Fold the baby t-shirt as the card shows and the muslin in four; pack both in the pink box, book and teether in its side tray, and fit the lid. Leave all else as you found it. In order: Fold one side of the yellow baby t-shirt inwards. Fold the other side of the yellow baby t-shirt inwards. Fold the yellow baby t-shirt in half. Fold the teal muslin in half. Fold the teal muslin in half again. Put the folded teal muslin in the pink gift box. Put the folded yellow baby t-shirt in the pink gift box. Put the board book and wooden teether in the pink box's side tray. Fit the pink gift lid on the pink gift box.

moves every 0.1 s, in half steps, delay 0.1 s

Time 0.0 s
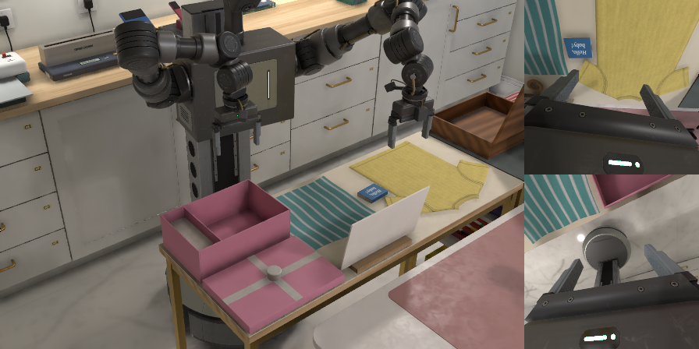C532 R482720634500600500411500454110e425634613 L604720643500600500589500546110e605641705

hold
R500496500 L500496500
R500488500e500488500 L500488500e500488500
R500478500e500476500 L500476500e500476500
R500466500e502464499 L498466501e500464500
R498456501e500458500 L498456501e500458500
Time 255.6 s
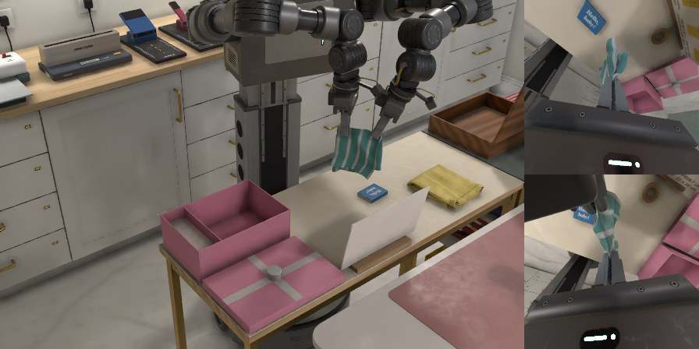C532 R555700619503600499471500404003e498612601 L574698614464593510472499404003e637622656

B502500488
B504500475
R496500498 B507500461
R495500497 L495500497 B510500449
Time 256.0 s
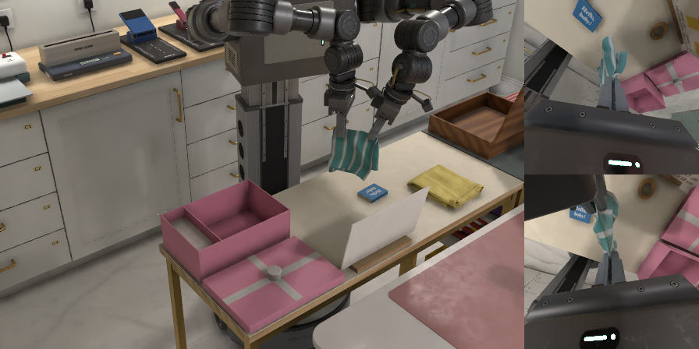C532 R551700616503600499467500406003e494612601 L569698610464593512467499406003e635622651

L495502497502502499500 B512499440
B513499432
R497500500500502500500 L499500498 B514499426
B514499423
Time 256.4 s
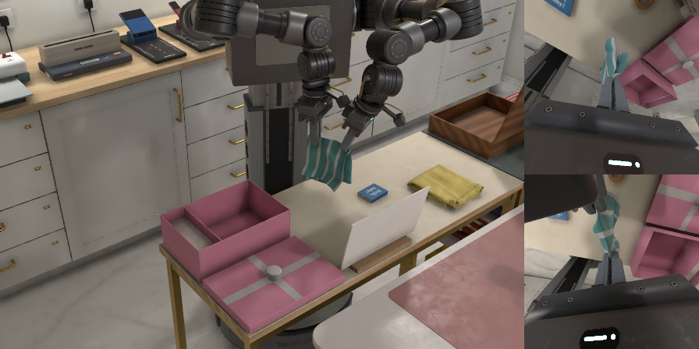C532 R532700606503600499450500413003e475612602 L549699597468593519450500414003e621622627

B514499422
B514499424
B514499429
B513499434
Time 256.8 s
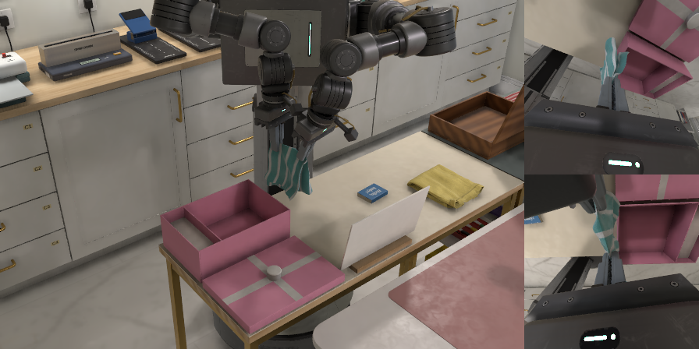C532 R506700599503600498431500427003e450612608 L521699586473593526431500427003e599622599

B511499443
B509499453
L503498503 B507500465
R504498502 B504500478
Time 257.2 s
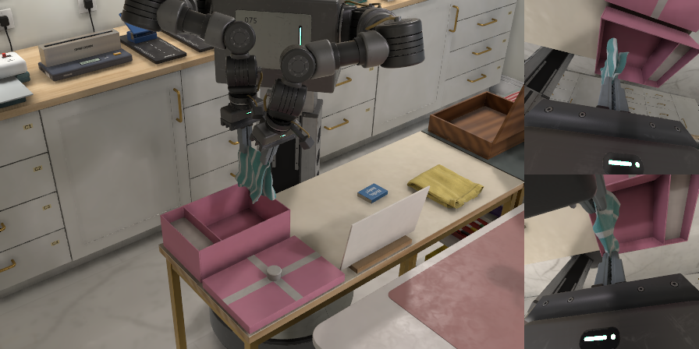C532 R488700598502600498420501439003e432612617 L500699583478593530421500439003e577622582

B501500491
R506498500 L506500500
hold
R501500502500498500500
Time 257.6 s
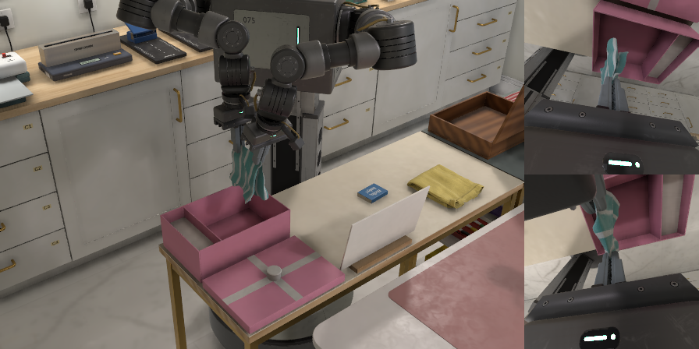C532 R485700598502600498419500442003e429612619 L497699583478593530419500441003e572622578

hold
hold
hold
hold
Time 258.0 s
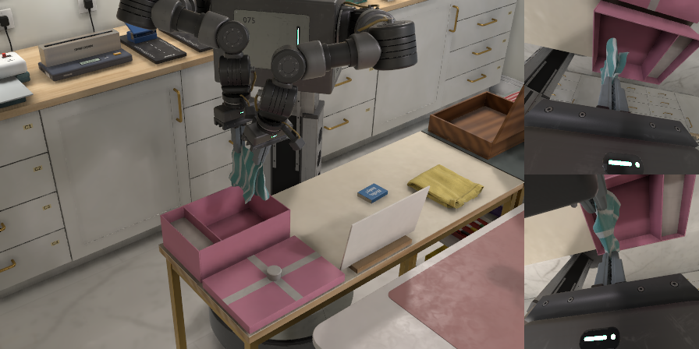C532 R485700598502600498419500441003e429612619 L497699583478593530419500441003e572622579

hold
hold
hold
hold
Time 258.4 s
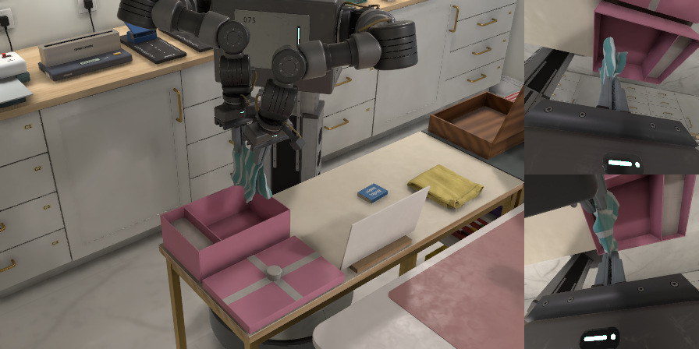C532 R486700598502600498419500441003e429612619 L498699583478593530419500441003e572622579

hold
hold
hold
hold
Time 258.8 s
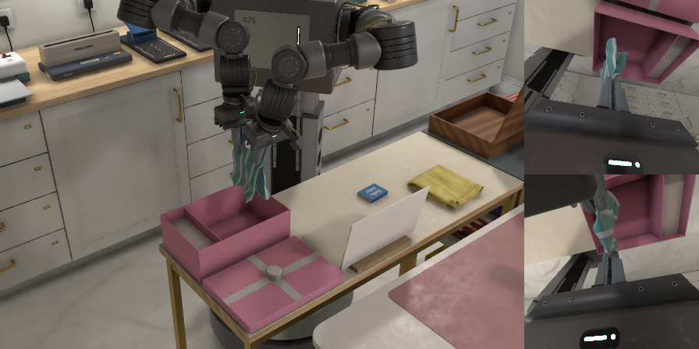C532 R486700598502600498419500441003e429612619 L497699583478593530419500441003e572622579

hold
hold
hold
hold
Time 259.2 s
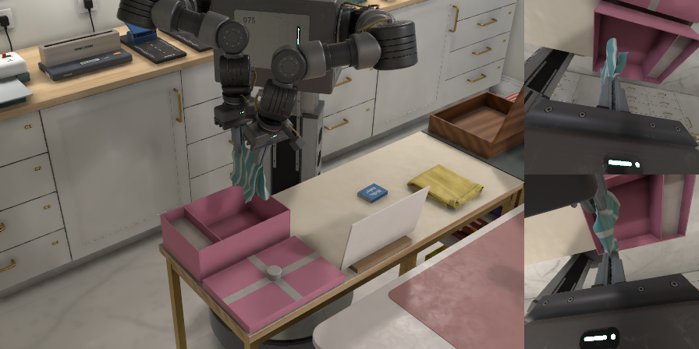C532 R485700598502600498419500441003e429612619 L497699583478593530419500441003e572622579

hold
hold
hold
hold
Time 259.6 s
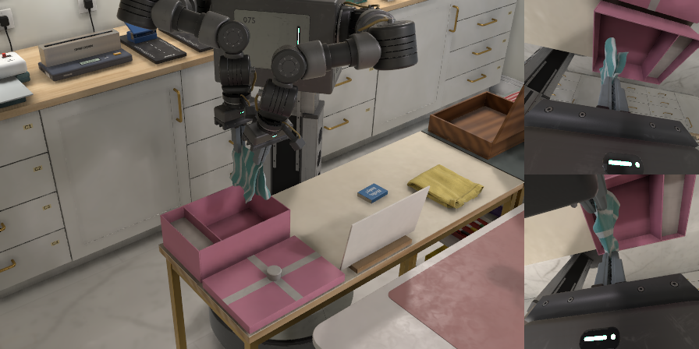C532 R485700598502600498419500441003e429612619 L497699583478593530419500441003e572622579

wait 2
R497500497 L495500497
R493500492 L491500492500498500500
R487500488501500502500 L485500489
R484500485 L484500487
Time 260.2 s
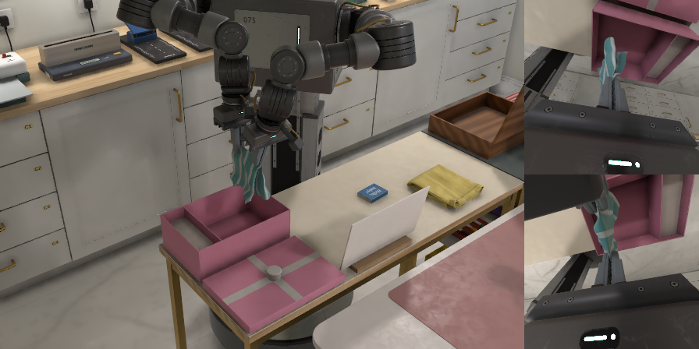C532 R485700597502600498419500441003e429612619 L496699582478593530420500441003e571622579

R483500483 L481500484
R480502483 L479500481
R475502480 L476502478
R473502478 L475504477
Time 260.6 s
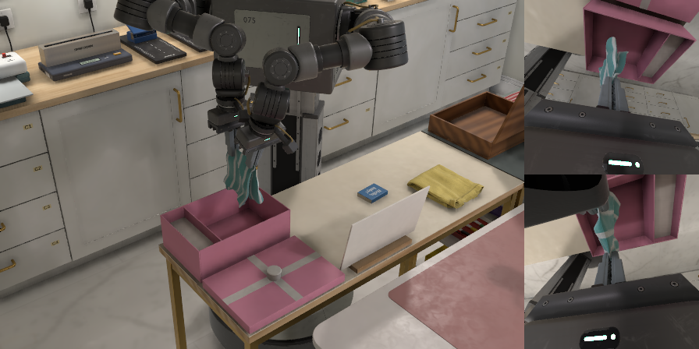C532 R481701594502600498420500441003e427612619 L492699578478593530420500441003e567622579

R475504477 L475504477
R475506477 L475504480
R476506478498500501500 L476506481
R477506480 L477508480
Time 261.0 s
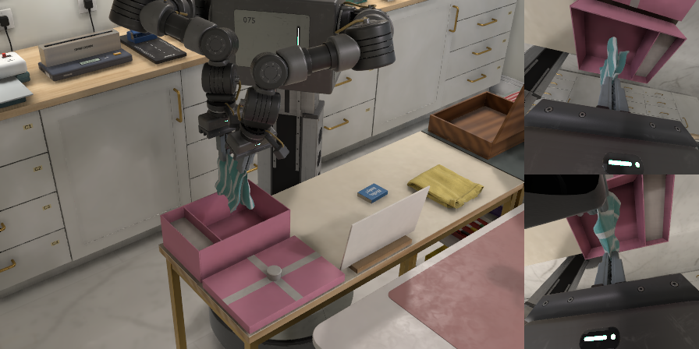C532 R476702589502600498420500441003e424613620 L487700574478593530420500441003e560623580

R480512483 L479512481
R480518483 L480518483
R481526484 L483528483
R483532483 L484534485
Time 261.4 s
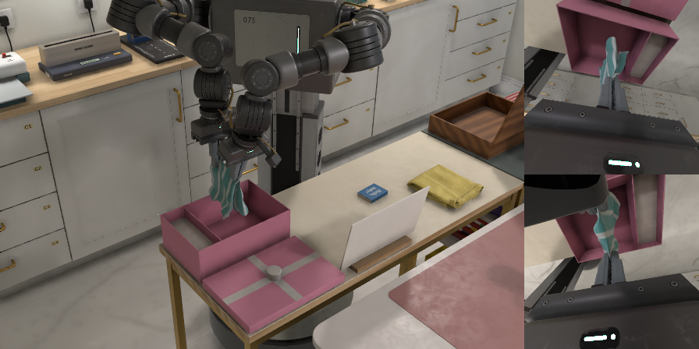C532 R471704586501600498420500441003e422615620 L483703570478593530420500441003e553624580

R485536486 L485536486
R488534489 L485534489
R488534492e496518495 L488534492
R489534493e495518497 L489534493
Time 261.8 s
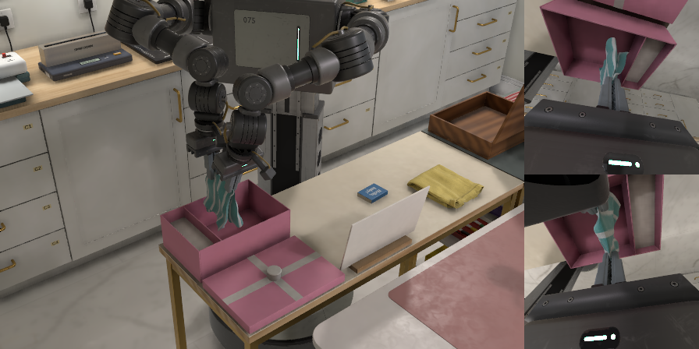C532 R468712583501600498420500441003e421620618 L480710567478593530420500441003e548629581

R492534494e496522495 L492536494
R492536494e496524495 L492536494
R493536492e496524495 L492536494
R496538495e500524494 L495538497
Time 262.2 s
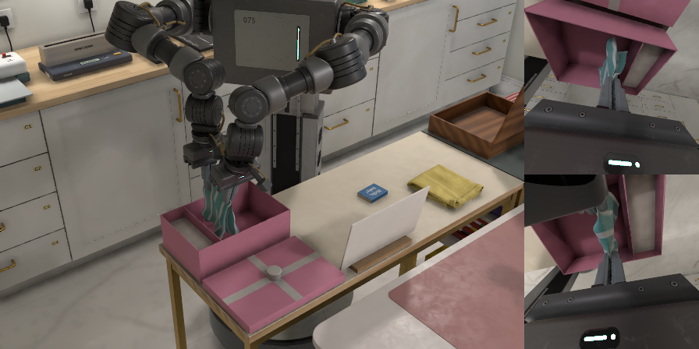C532 R466719582501600498419500441003e421624617 L478717566478593530420500441003e544634581

R497538500 L499536498
R500538500 L500538500
R503536503 L501536502
R505532503 L505532503
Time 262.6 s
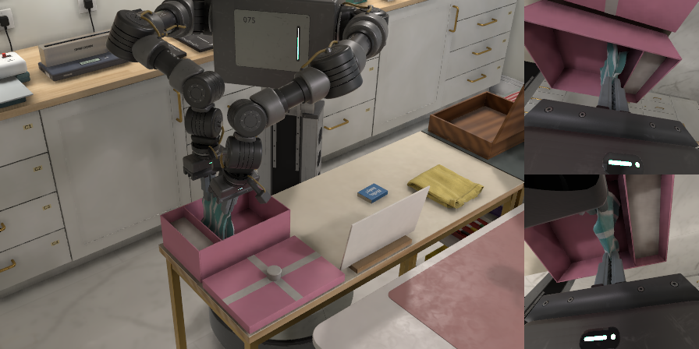C532 R466727581501600498420500441003e421630616 L478725566478593530420500441003e542639581

R512524511 L513524510
R521514516 L521514516
R529508522 L529510522
R532508525 L532508525
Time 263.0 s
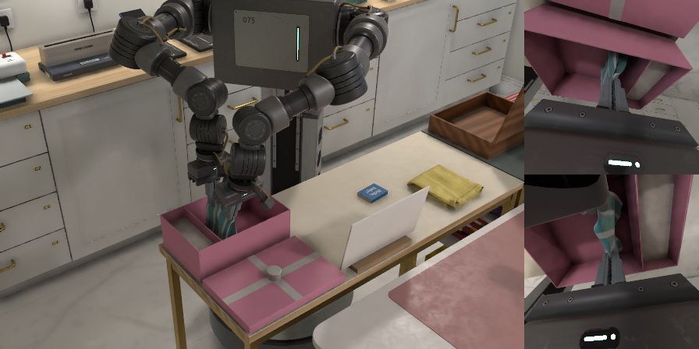C532 R469731583501600498420499441003e422633615 L480729568478593530420500441003e545642580

R532508525 L532508525
R531508524 L531506524
R529508522 L529508522
R529508522 L528508521
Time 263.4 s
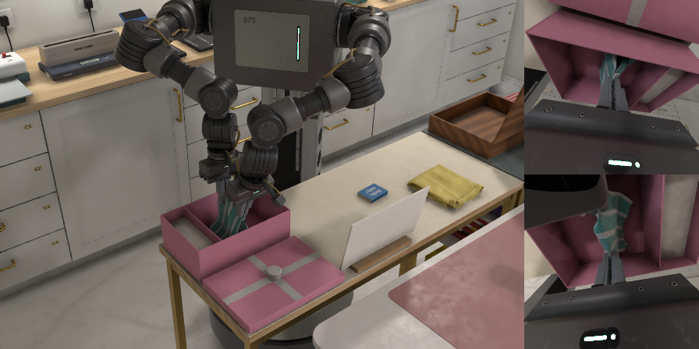C532 R475733588501600498420499441003e426635614 L487731573478593530420500440003e555643578

R528510521 L527510522
R527514522 L528512521e531500497
R525518520e515510495 L527518519
R524520519e517510496 L524522519
